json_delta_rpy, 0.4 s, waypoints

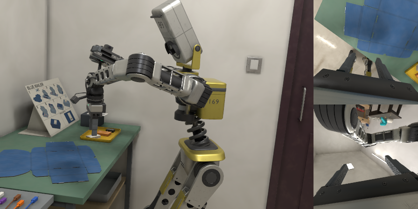R 376 77 1282, -28 96 7, -89 -23 -38, 110. L 442 98 977, 2 -7 -100, 15 -99 8, 60. Base. Camera 457 1539 1376, -18 -96 -19, -98 17 7

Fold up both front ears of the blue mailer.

{"right": {"position": {"x": 113.2, "y": -39.3, "z": 15.2}, "rotation": {"roll": 6.5, "pitch": 43.5, "yaw": -19.6}}, "left": {"position": {"x": 0.1, "y": 0.0, "z": -0.1}, "rotation": {"roll": 0.3, "pitch": 0.3, "yaw": -0.5}}, "base": {"forward": -0.7, "left": -0.1, "turn_left": 0.0}}
